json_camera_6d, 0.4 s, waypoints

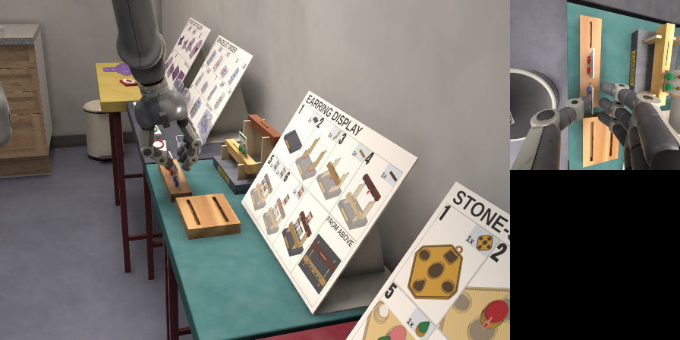R -186 -28 1195, 15 78 60, 94 -30 17, 13, tips 0 -19 176, 30 18 178, 0 17 178, -30 18 178. Base. Camera 1338, 4 -92 -38
{"arm": {"position": [-0.186, -0.028, 1.195], "rotation": [-0.313, -0.541, 0.781, 0.938, -0.303, 0.167], "gripper": 0.013, "thumb": [0.000, -0.019, 0.176], "index": [0.030, 0.018, 0.178], "middle": [0.000, 0.017, 0.178], "ring": [-0.030, 0.018, 0.178]}, "base": [0.000, 0.000, 0.000]}

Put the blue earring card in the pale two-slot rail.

{"arm": {"position": [-0.186, -0.012, 1.202], "rotation": [-0.313, -0.546, 0.777, 0.938, -0.306, 0.163], "gripper": 0.014, "thumb": [0.000, -0.020, 0.176], "index": [0.030, 0.018, 0.178], "middle": [0.000, 0.018, 0.178], "ring": [-0.030, 0.018, 0.178]}, "base": [0.000, 0.000, 0.000]}
